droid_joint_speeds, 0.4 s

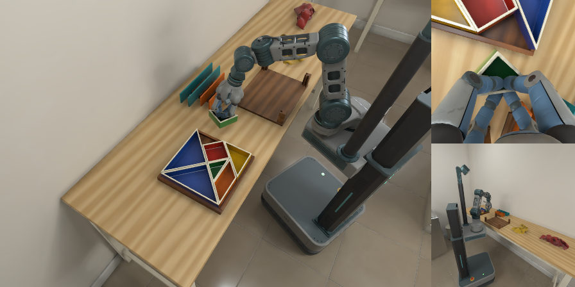R joints -82 40 13 103 -12 49 58, 361 493 111, 8 26 -96, 99 -8 6, 6, tips 0 -12 156, 13 0 156, 0 13 156, -13 0 157. Torso joints 577. Base. Camera -268 990 963, 48 -36 -80, -58 -82 2

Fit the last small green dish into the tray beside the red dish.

[-0.17, -0.25, 0.32, -0.40, 0.43, 0.02, 0.64, 1.00, 0.000, 0.000, 0.000, 0.000, 0.000, 0.000, 0.000, 0.000, 0.000, 0.000, 0.000, 0.000, 0.000, 0.000, 0.000, 0.000]
